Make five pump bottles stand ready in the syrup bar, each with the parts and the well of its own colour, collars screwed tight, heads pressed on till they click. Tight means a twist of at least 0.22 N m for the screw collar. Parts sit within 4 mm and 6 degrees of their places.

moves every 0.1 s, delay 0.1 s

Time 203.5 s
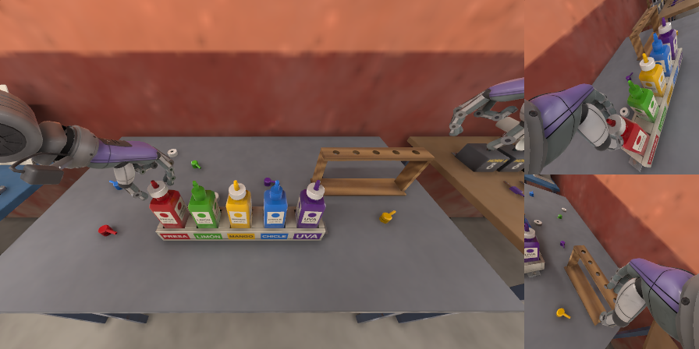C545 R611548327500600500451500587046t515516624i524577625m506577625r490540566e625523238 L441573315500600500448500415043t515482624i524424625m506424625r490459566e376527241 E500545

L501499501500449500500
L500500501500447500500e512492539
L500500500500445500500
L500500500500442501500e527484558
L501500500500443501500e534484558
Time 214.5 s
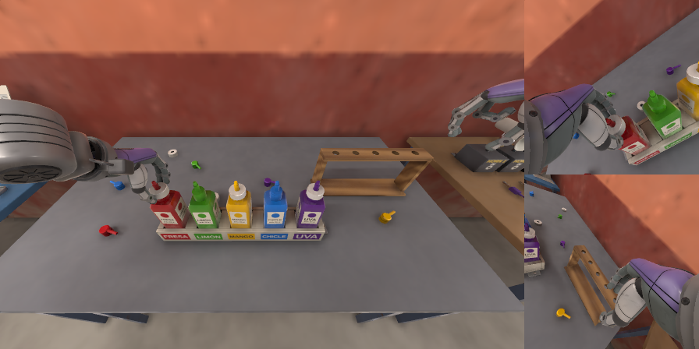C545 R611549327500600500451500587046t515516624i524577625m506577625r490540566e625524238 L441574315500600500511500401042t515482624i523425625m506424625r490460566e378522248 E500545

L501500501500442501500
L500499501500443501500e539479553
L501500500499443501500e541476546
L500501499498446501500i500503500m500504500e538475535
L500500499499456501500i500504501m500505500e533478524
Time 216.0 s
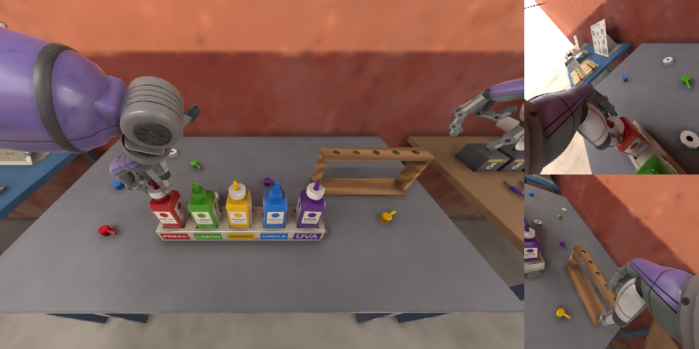C545 R611548327500600500451500587046t515516624i524577625m506577625r490540566e625524238 L441574315500600500591500460029t516477624i524433625m506431625r490460560e399504275 E500545

L500500500500556500500t500479495i498508498m500510497
L500500500500558500500t500482496i499506499m500508498r500499497e457527450
L499501500500557500500t499485497i499505499m500507498e461537446
Re499498500 L499501500500557500500t499488497i500504499m500506498
L498501500500553499500t499490498i499503499m500505498r500499499
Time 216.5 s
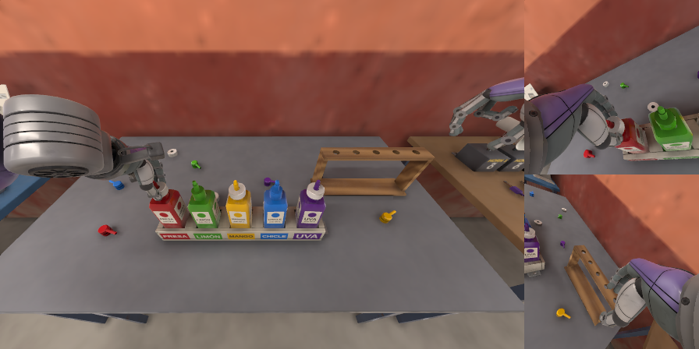C545 R611548327500600500451500587046t515516624i524577625m506577625r490540566e625524238 L441574315499600499513499401030t516477624i524432625m507431625r490459557e380517252 E500545

L499501500500551499500
L499501500500549499500t499489498i499504499m499506498r500499499
L499501500500546499500t499487497i500506499m499508498
L498501501500546499500t499485497
L498500501500546499500t498484496i499508498m500510497
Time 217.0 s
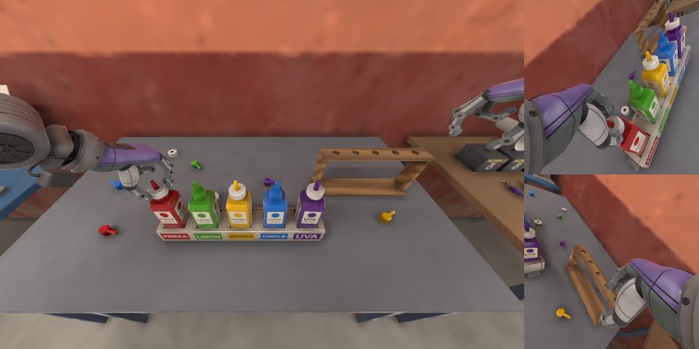C545 R611548327500600500451500587046t515516624i524577625m506577625r490540566e625524238 L441574315499600500439499420030t516477624i524432625m506431625r490457556e376523241 E500545

L499501501500547499500
L500501501499551499500t498485496m500509497
L500501501499555499500t498486497i499506499
L500501501499557500500
L500501501499558500500
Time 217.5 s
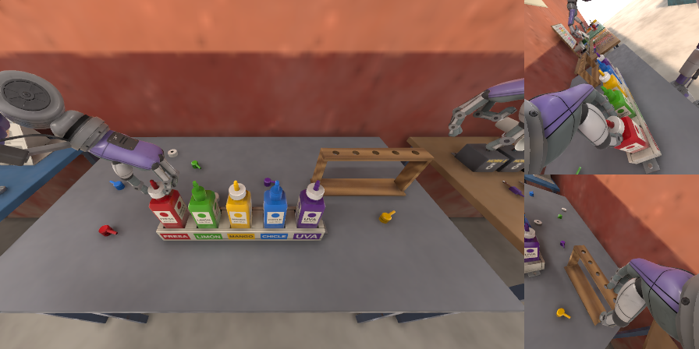C545 R611548327500600500451500587046t515516624i524577625m506577625r490540566e625524238 L441574315500600501400500499030t516477624i523432625m506431625r490457556e380522252 E500545

L501501501499557500500e527495547
L501501501499557500500m500508498
L500501501499559501500i500506499e532492542
L500501501499557501500t498489498i500505499m500507498e532490535
L500500501499548501500t500496499i500502499m500503499
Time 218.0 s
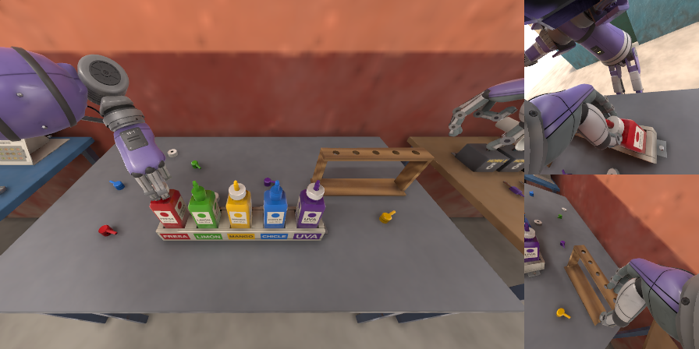C545 R611548327500600500451500587046t515516624i524577625m506577625r490540566e625523238 L441574315501600501456500590030t515477624i524432625m506431625r490457556e396518277 E500545

L500500501499534501500t501501500i499500500m500500499
L500501500500510500500t501501500i499498500m500499500
L501500500500485500500t500502500i500498500m500498500e493500495
L500500500500464500500t500502500i500498500m500498500
L500500500500450500500t500504500i500495500m500495500r500500501e475502475
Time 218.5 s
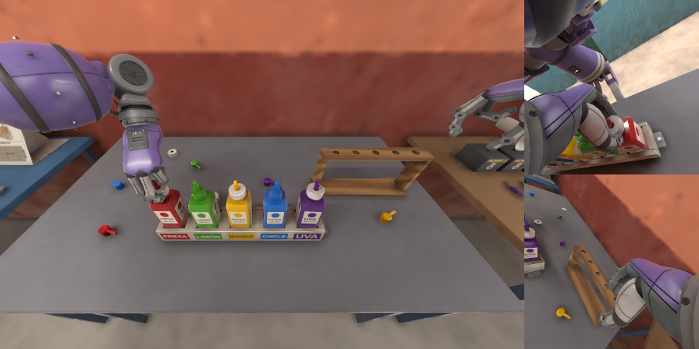C545 R611548327500600500451500587046t515516624i524577625m506577625r490540566e625523238 L441574315500600500467500594035t516479624i523429625m506428625r490457556e399518280 E500545

L500500500500444500500i500495500m500496500r500501505
Re500500500 L500500500500442500500t499502500i500495500e469502460
L499500499500442499500i501498500r500501505
L500499499500442499500r500501505
L500499500500443499500i500501500r500501505
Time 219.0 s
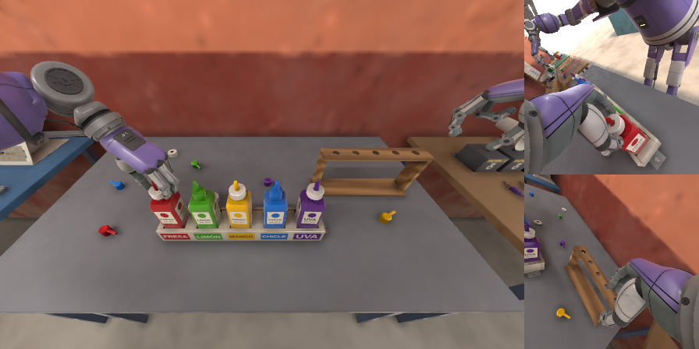C545 R611549327500600500451500587046t515516624i524577625m506577625r490540566e625524238 L441575315499600500401499513044t515483624i524423625m506424625r490459562e382520258 E500545

L500500500501443499500
L500500499501447499500
L501499499501451499500
L501500500500454500500
Re500501500 L501500500500453500500e498499491
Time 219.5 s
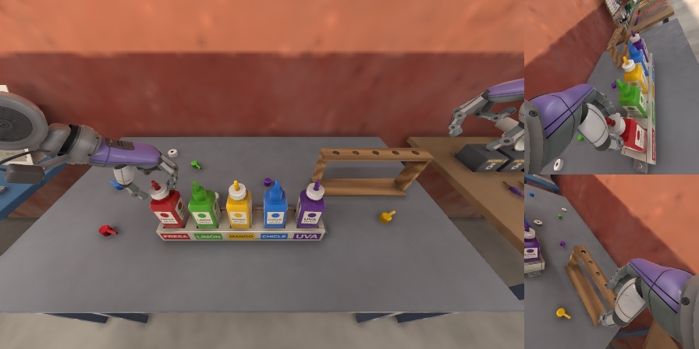C545 R611548327500600500451500587046t515516624i524577625m506577625r490540566e625524238 L441575315499600500425499434043t515483624i523424625m506424625r490460566e377524243 E500545

L501500500500454500500
L500499500501453500500
L500500500501451500500
L500500501501449500500
L501500501500446500500
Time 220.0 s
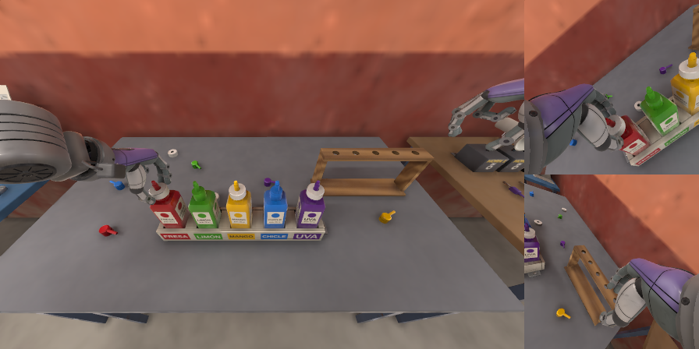C545 R611549327500600500451500587046t515516624i524577625m506577625r490540566e625524238 L441575315500600500510500400043t515483624i523424625m506424625r490460566e379521250 E500545

L501500500499443500500e531477557
L500500500499442501500e536476556
L499500500499442502500e540479551
Re500496500 L500500500499443501500t500499500e541480542
L501500500499450501500t500495500i500504500m500505500e535480531
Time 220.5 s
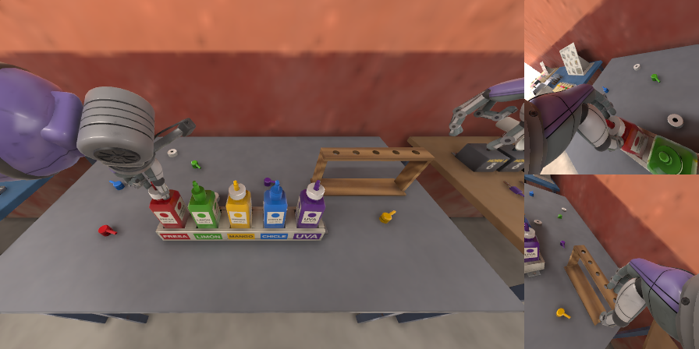C545 R611548327500600500451500587046t515516624i524577625m506577625r490540566e625523238 L441574315501600500590499457043t515483624i523424625m506424625r490460566e396510275 E500545

R500499500500500500500 L500500499499461501500e529480520
L500500499499483501500t500495500i500504500m500505500
L500499500499507501500t500501500i500504500m500504500
L499500500499530501500t501497499i500501500m500501499e486496486
L499500500500547500500t501488497i500504499m500505498r500500498
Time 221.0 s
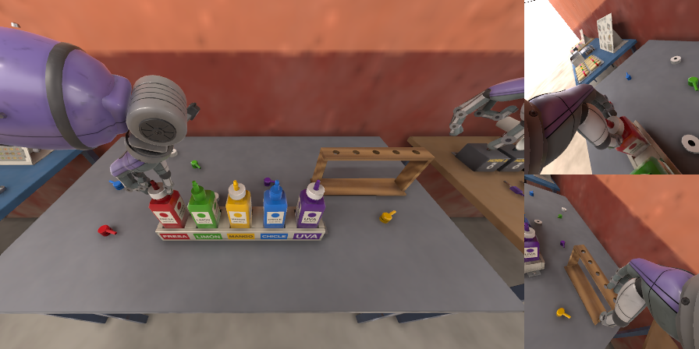C545 R611548327500600500451500587046t515516624i524577625m506577625r490540566e625523238 L441574315500600500598500478034t515479624i523430625m506430625r490460566e402505279 E500545

L500500499500555500500t501481496i499506499m500507498r500500497
L500500499500558500500t500480495i499507498m500509497e458523455
L500500500500558500500t500479494i499508498m500511496r500500497e458535449
L499500500500558499500t500477493i499510497m499513495r500500497
L499500500500556499500t500474492i499511497m499514495
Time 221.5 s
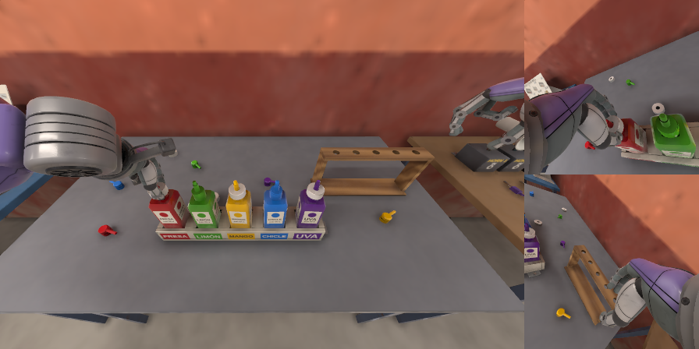C545 R611548327500600500451500587046t515516624i524577625m506577625r490540566e625523238 L441574315499600499535499406029t517476624i523431625m506430625r490459562e385512261 E500545

L499500500501552499500r500500497
L499500500501550499500
L499500500500549499500r500499497
L499500501500547499500
L499500502500546499500
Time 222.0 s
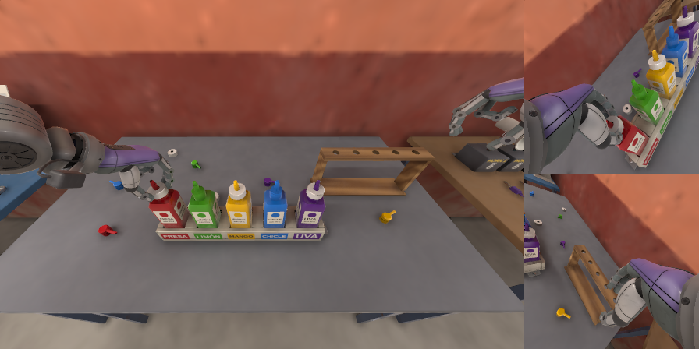C545 R611548327500600500451500587046t515516624i524577625m506577625r490540566e625523238 L441575314499600500441499420029t517475624i523432624m505431624r490459557e376524241 E500545

L499500501500546499500r500499499
L499500501500548499500
L499500501500552500500
L500500501500557500500
L501500501499559500500e523491547
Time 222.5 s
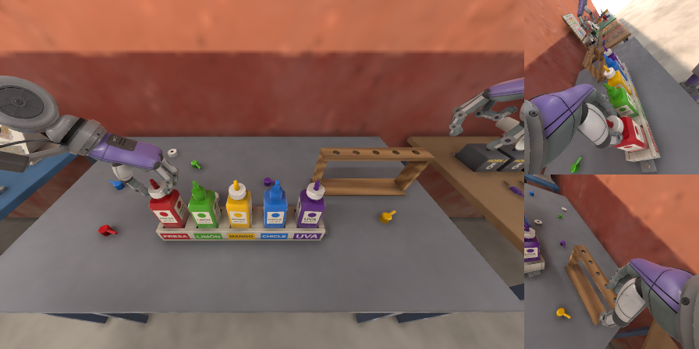C545 R611548327501600500451500587046t515516624i524577625m506577625r490540566e625523238 L441575315499600501400499497029t517475624i523432624m505431624r490458556e380522254 E500545

L501500501499557500500
L500499501499558500500t498475491r500499499
L500500501499558500500e531495543
L501500501499559500500t491476492i499512497e533491540
L500499500499551501500t487478492
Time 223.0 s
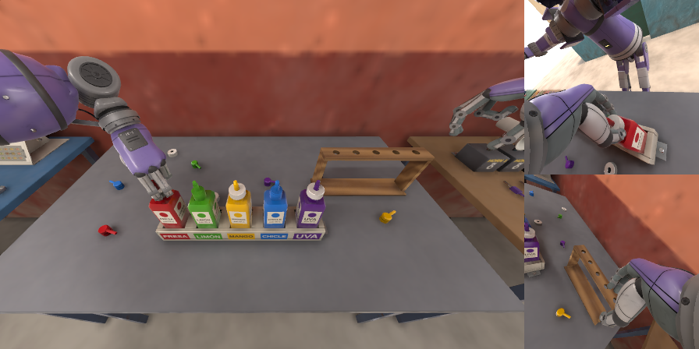C545 R611548327501600500451500587046t515516624i524577625m506577625r490540566e625523238 L441575315501600501445500583026t528472623i523430625m503433624r490457555e394519275 E500545

L499500499500479500500t482478492i499514496
hold
Lt485478492m502512495
L501500501
hold
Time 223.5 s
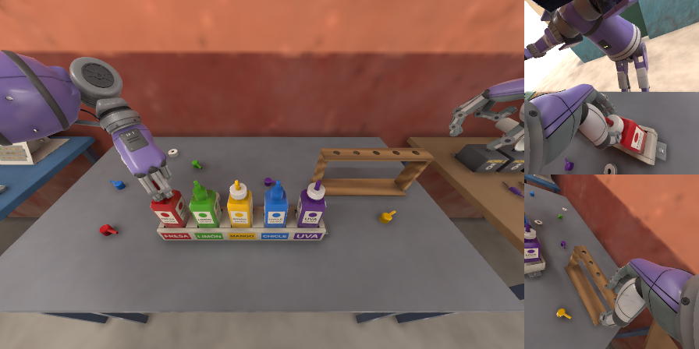C545 R611548327501600500451500587046t515516624i524577625m506577625r490540566e626523238 L441575315501600501430500572028t516474623i524430625m504430625r490457555e392520272 E500545

Lt496489497i499506499m501508498
Lt500499500i499500500m499500500
Lt500501500i500499500m499499500
Lt499501500i500499500m500498500
Lt499502500i500499500m500498500
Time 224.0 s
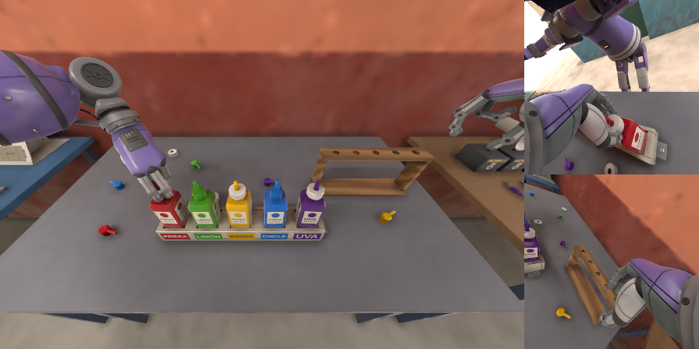C545 R611548327500600500451500587046t515516624i524577625m506577625r490540566e625523238 L441575315501600501430500572032t516475624i525428625m504429625r490457555e391520272 E500545

Li500498500m500498500
L500492500500500501500t500507500i499494500m500495500r500501502
L500478500499500501500i499494500m501495500r500502506
L505468506499497501500t500505500i499497500m502497500r500502507
L512469516499493501500r500502506e513485512
L520479529500489501500i500501500r500501505e520486519
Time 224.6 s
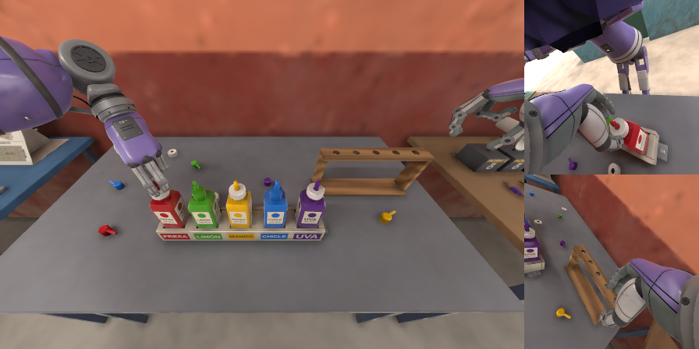C545 R611548327500600500451500587046t515516624i524577625m506577625r490540566e625523238 L441567316500600500429500571045t516482624i524422625m505422625r490459561e392517272 E500545

L528492539500488500500e528493527
L532503545500488500500t499501501e535499532
L532509546500489500500
L526520537501489500500
L517539523501487500500
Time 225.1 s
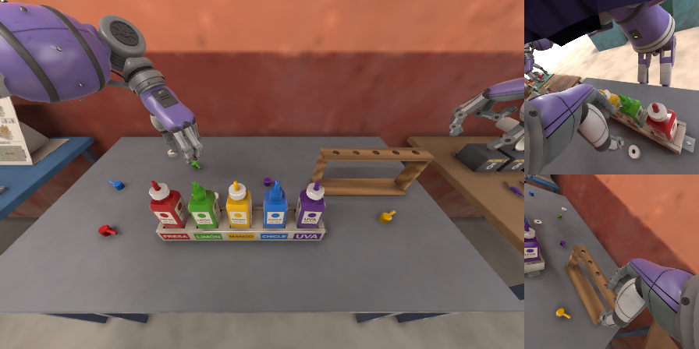C545 R611548327501600500451500587046t515516624i524577625m506577625r490540566e625523238 L455563335499600499417500555046t515484624i524423625m506422625r490460566e408515286 E500545

L508552512501486500500e500523504
L501556504501488500500e493523498
R500499500 L499556500501489500500e492523497
L499553499501490499500e493523497
L500543500501492499500e497519499
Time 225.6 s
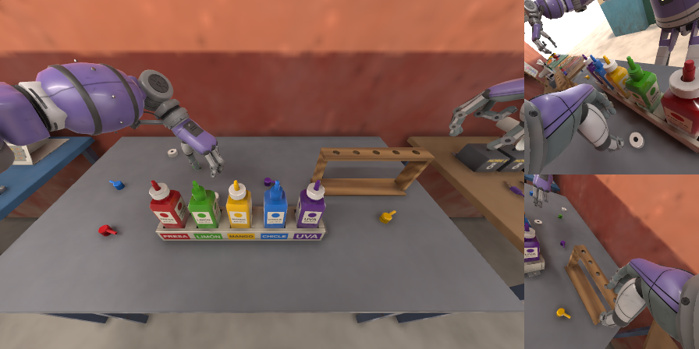C545 R611548327500600500451500587046t515516624i524577625m506577625r490540566e625523238 L460591342499600499406500534046t515484625i524423625m506422625r490460566e410528289 E500545

L500532500500494500500
L500519500500496500500
hold
hold
L499500500
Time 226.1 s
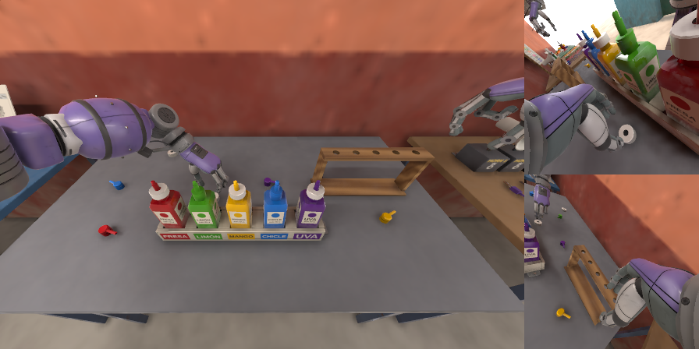C545 R611548327500600500451500587046t515516624i524577625m506577625r490540566e625523238 L460602342500600499404500527046t515484625i524423625m506422625r490460566e409532289 E500545

hold
L499503499
L499506497501499500500
L498511497
L499516498
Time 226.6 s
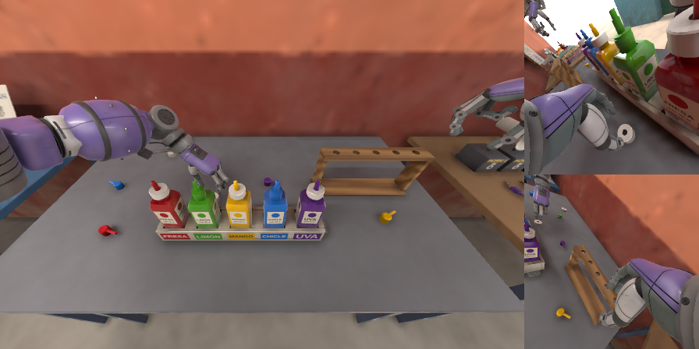C545 R611548327500600500451500587046t515516624i524577625m506577625r490540566e625523238 L460603341500600500404500526046t515484625i524423625m506422625r490460566e409533288 E500545

L500521500
L501525500
L500522500t500494500i500504500m501505500
L500516500
L500509500t500494500i500504500m500505500e503501502
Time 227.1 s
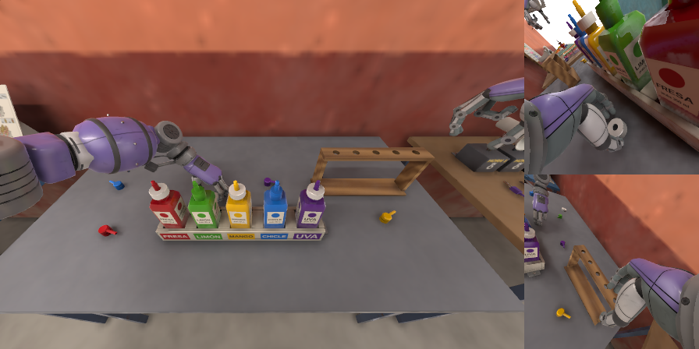C545 R611548327500600500451501587046t515516624i524577625m506577625r490540566e625523238 L459614341500600500403500526044t515483625i524424625m506424625r490460566e410539288 E500545

Lt500495499i500504500m500505500e502498502
Li500504500m500504500
Lt500500499i500504500m499500500
Lt500494499i500501500m500503499
L500492500500498500500t501487498i499503499m500506498r500500497
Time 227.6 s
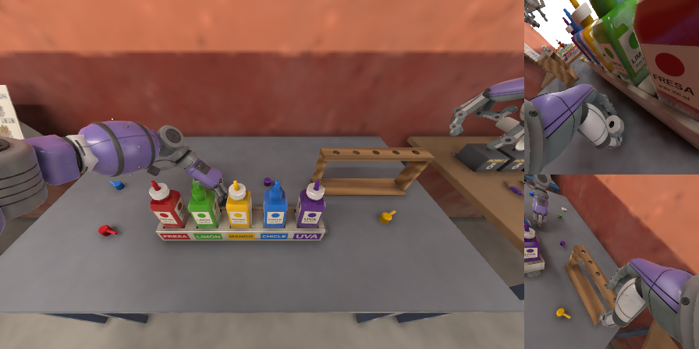C545 R611548327500600500451500587046t515516624i524577625m506577625r490540566e625523238 L459616341500600500403500526033t515478624i524430625m506429626r490460566e411539289 E500545

L500477500500495500500
L508465503500491500500i499505499m500507498r500500497
L521460506500488500500r500500497
L533461508500485500500t501488497m500508498e504475505
L541462509500484500500t500489497m500507498r500500497e510474508
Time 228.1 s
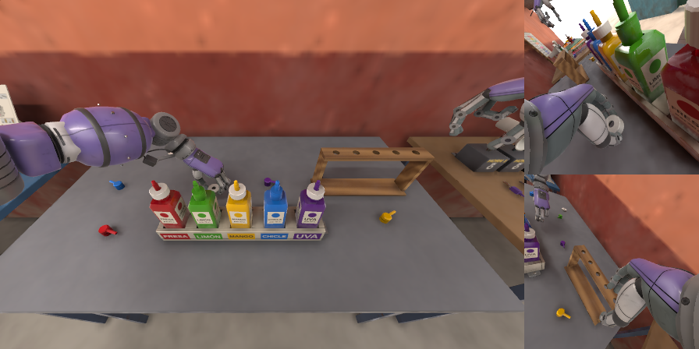C545 R611548327500600500451500587046t515516624i524577625m506577625r490540566e625523238 L465602342500600500401500512031t515475624i523430625m506429625r490460561e408530288 E500545

L543463504500484500500t500488497r500499497e510473506
L542462496500484499500t500489498e507469502
L538462485500483499500t501488498i500505499r500499498e503462497
L534463474500483500500t501486497i500506499m500508497r500499498
L531464468500483500500t501484496m499509497
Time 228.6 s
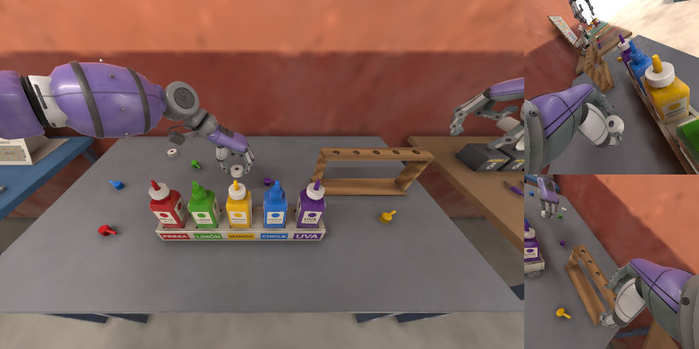C545 R611549328500600500451500587046t515516624i524577625m506577625r490540566e625523238 L486583340499600500402500482031t515475624i524430625m506429625r490458557e411512288 E500545

L529467464499483500500i499506499r500499499
L528465464499484499500t501485496e507459486
L525468466499486499500t501486497e505472488
L521474472499488499500t501487497e503484492
L516480481500491500500t500487497m501508498e503490496
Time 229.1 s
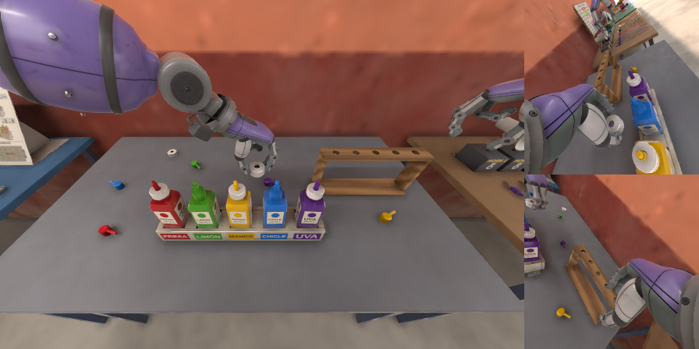C545 R611548327500600499451501587046t515516624i524577625m506577625r490540566e625523238 L499567324499600500409499458030t515475624i524430625m505429625r490457556e414495283 E500545

L509489488499494500500i499505499e502497499
Lt500488497e500499500
hold
Lt500492498i500503499m500506498
hold
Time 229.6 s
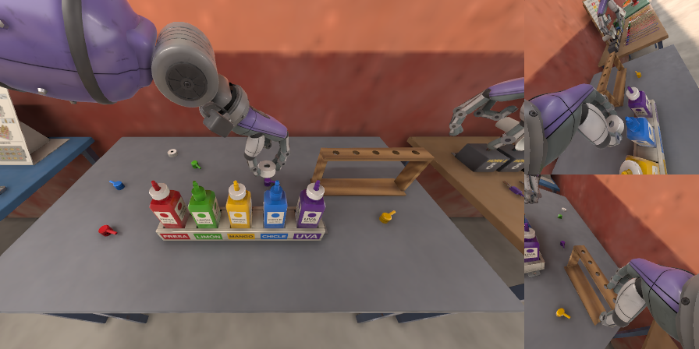C545 R611548327500600500451500587046t515516624i524577625m506577625r490540566e625523238 L503561318500600500413500450031t515475624i523430625m507429625r490457556e415492282 E500545

L507502496e503502503
L518504488501500500500t501489498e510504508
L520508486i499504500m499507498e513503509
L512512492t501488498
L503515498t501488497i499505499
